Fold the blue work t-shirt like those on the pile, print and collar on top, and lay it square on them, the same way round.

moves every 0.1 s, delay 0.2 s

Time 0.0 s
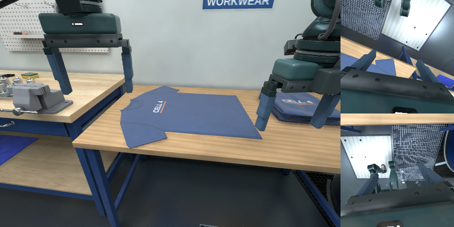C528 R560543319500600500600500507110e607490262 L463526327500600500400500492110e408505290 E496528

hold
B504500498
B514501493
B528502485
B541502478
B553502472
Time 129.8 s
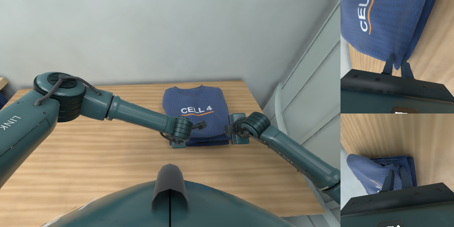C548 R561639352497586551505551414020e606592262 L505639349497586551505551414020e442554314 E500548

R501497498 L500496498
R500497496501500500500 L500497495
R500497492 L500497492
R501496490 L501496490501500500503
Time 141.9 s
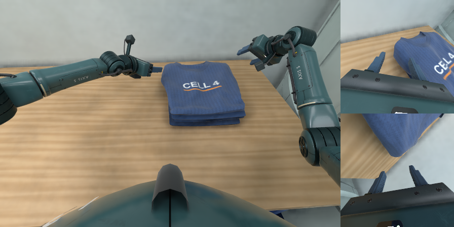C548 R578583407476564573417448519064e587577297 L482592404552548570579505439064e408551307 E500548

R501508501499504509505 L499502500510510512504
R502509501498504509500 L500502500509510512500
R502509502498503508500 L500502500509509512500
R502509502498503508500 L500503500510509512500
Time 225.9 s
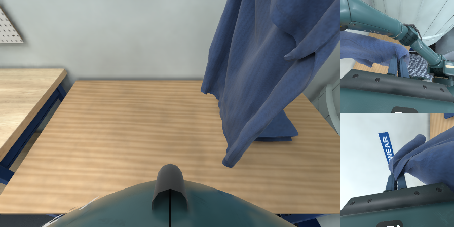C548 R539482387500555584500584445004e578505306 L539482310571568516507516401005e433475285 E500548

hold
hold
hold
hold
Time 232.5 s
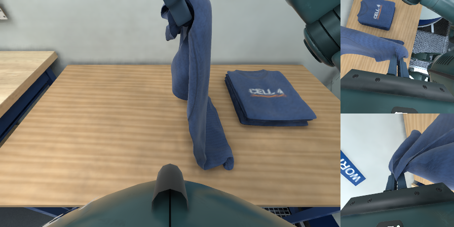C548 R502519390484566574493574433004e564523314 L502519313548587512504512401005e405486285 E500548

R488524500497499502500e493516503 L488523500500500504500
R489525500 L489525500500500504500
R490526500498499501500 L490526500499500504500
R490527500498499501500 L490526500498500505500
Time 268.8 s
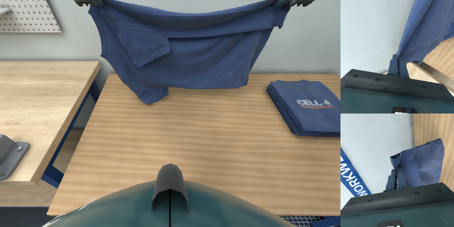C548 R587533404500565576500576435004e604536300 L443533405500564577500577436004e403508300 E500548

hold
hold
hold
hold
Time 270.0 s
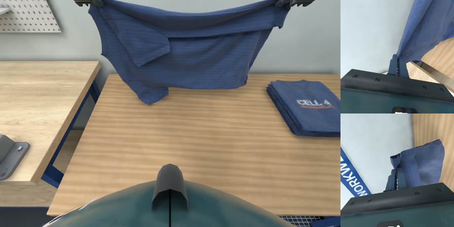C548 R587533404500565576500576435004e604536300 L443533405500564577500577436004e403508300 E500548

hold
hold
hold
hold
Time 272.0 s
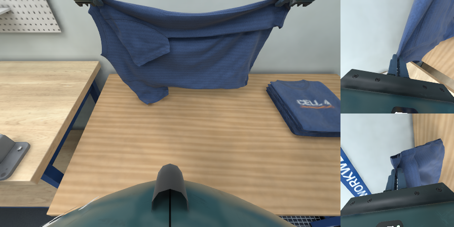C548 R587534404500565576500576435004e604536299 L443534405500564577500577436004e403509300 E500548

R504523499 L499522499499500500500
R503522497499500500500 L498522497499500500500e496504499
R503522496499500500500 L498523496
R502522497499500500500 L499522496499500500500
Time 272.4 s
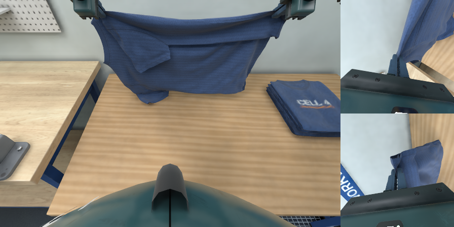C548 R588544404500566575500575434004e607541297 L442544404500566575500575434004e401512300 E500548

R502522496499500500500 L499522496498500500500
R501522494498500500500 L499521495498500500500
R501522491497500500500 L500522491497500500500
R500522488496500500500 L500523487496500500500
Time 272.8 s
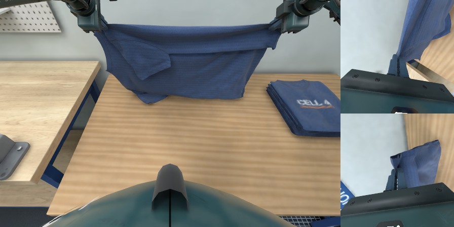C548 R589552402500567574500574433004e608544295 L442552402500567574500574433004e400514300 E500548

R500522485496500500500 L499522484496500500500
R500522481496500500500 L500523481496500500500
R500522478496500500500 L500522478496500500500
R500522475496500500500 L500522475496500500500
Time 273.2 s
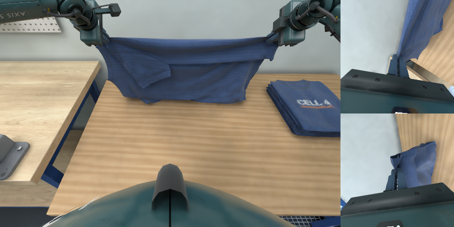C548 R589561397500571571500571429004e611548292 L442561397500571571500571429004e397516299 E500548

R500522473496500500500 L499522473496500500500
R500522472496500500500 L500522472496500500500
R500522471496500500500 L500522471496500500500e490501491
R501521471496500500500 L500521471496499500500
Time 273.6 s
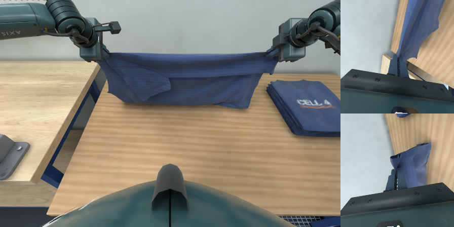C548 R589572385500575566500566425004e618551282 L442572385501575566500566425004e391519295 E500548

R501521470495500500500 L500521470496500500500
R500521470495500500500 L500522470495500500500
R500521472496500500500 L499521472495500500500
R501521473496500500500 L500521473496500501500
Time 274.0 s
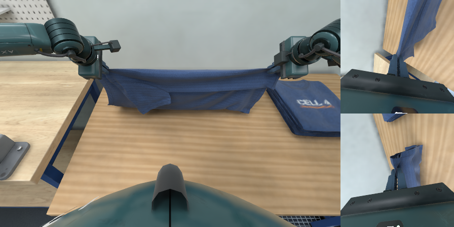C548 R589581373500579562500562421004e624552274 L442580373500579562500562421004e386521291 E500548

R501521475496500500500 L500521474496500501500
R500520476496500500500 L500520476496500500500
R500520477496500500500 L500520477496500500500
R500520477496500500500 L500520478497500500500
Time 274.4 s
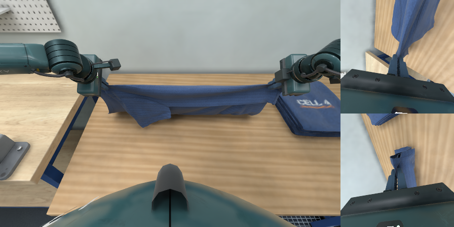C548 R589588363500581558500558419004e626552268 L442588363500582558500558418004e384523289 E500548

R500520478496500500500 L500520477496500500500
R500520478497500500500 L499520477496500500500e496504496
R500520478497500500500 L500520478496500500500
R501520477496500500500 L500520478497500500500
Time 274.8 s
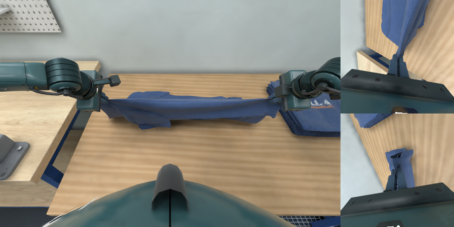C548 R589598353500585553500553415004e629551260 L442597353500585553500553415004e381527286 E500548

R500519478496500500500 L500519478497499500500
R500519478496500500500 L500519478496500500500
R500519478496500500500 L500518478496500500500
R500518479497500500500 L500518478496500500500
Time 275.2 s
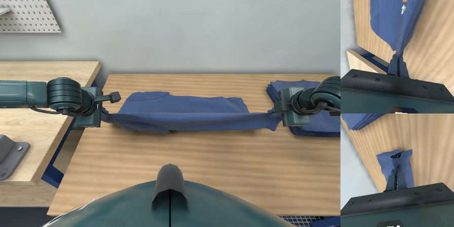C548 R589606343500587549500549413004e631549255 L442606344500587549500549413004e380530285 E500548

R501518479497500500500 L500518478496500500500
R500518478496500500500 L500518479496500500500
R501517479496500500500 L500518479497500500500e499505499
R500517479496500500500 L500518479497500500500
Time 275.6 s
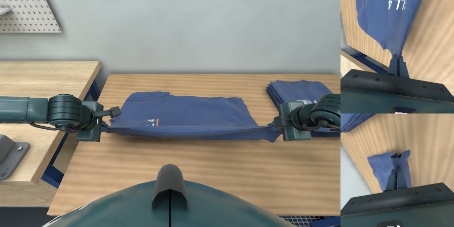C548 R589614334500589545500545411004e632547251 L442613335500590544500544410004e379534284 E500548

R500517479497500500500 L500517479497500500500
R500516479497500500500 L500516479496500500500e497511497
R500517479497500500500 L500516479497500500500e496515493
R501516479497500500500 L500515479497500500500e496516493
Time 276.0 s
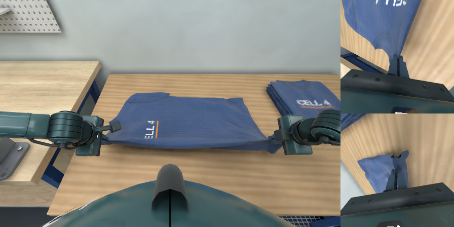C548 R588620326499591541500541409004e633546248 L442620326500591541500541409004e378536283 E500548

R500515479497500500500 L500515479497500500500e499512496
R500515479 L500515480e499507498
R500515480497500500500 L500515480498500500500e498508497
R500514481497500500500 L500513481497500500500e498511495
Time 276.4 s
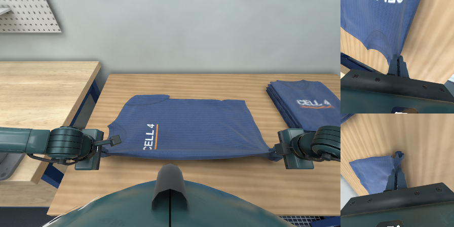C548 R588627317500593538500538407004e633544245 L442627318500593537500537407004e377542281 E500548

R500512483497500500500 L500512483497500500500e498513494
R500511484 L500511485498500500500e498512494
R501509486 L500510486e499509496
R501508487499500500500 L500508487499500500500
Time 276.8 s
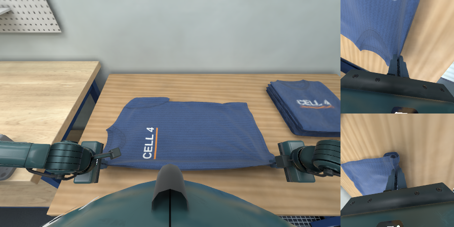C548 R588632310499594534500534406004e633543243 L442632310500594534500534406004e376546279 E500548

R500508487 L500508487
R500508489499500500500 L500507488
R500507489499500500500 L500507489499500500500
R500506490 L500506490
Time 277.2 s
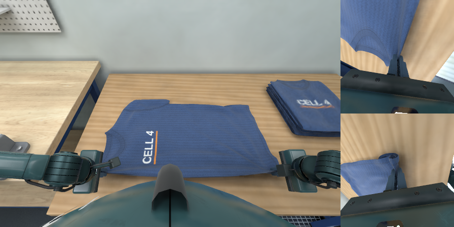C548 R588635305499594534500534406004e634542242 L442635305500594534500534406004e376549278 E500548

R500505492499500500500 L500505491
R500503495 L500503495
hold
hold
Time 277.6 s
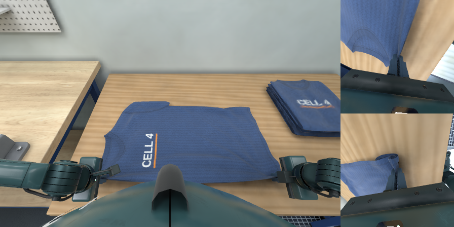C548 R588637302499594533499533406004e634542242 L442637302500594533500533406004e376550277 E500548

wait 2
R500501500500500499514 L500500499500500500514
R500501499500500499524 L500501499500500500524
R500501498
R500500498500500500514 L500500499499500500512
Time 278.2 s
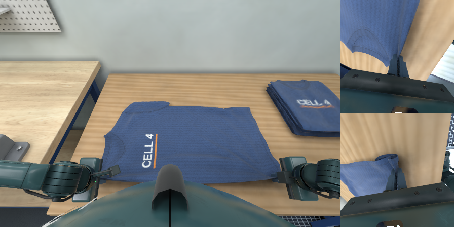C548 R588637302500594533500533406006e634542242 L442637302500594533500533406008e376550277 E500548

R500499496499500501500 L500499496
R500497494498500500500 L500497493498500500500
R500495492497500500500 L500495491498500500500
R500492492497500500503 L500492491497500500503
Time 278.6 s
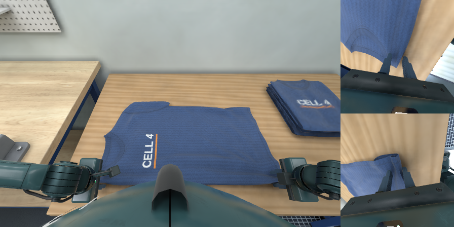C548 R588638300500595532500532405029e634542242 L442637301500595532500532405029e376550277 E500548

R500489492496500500500 L500489493496500500500
R500485493495500500500 L500485494495500500500
R500482495494500500500 L500482495494500500500
R500480497494500500507 L500480497494500500506
